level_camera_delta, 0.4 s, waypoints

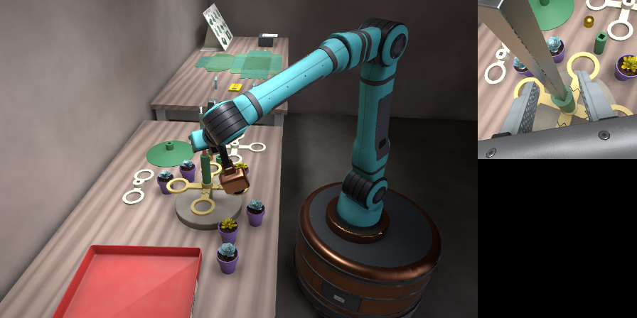R -109 512 829, -32 69 65, 90 0 44, 47. Base. Camera 747, -1 56 83, 100 1 0

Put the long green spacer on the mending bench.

R500546499500499500500 B500500500
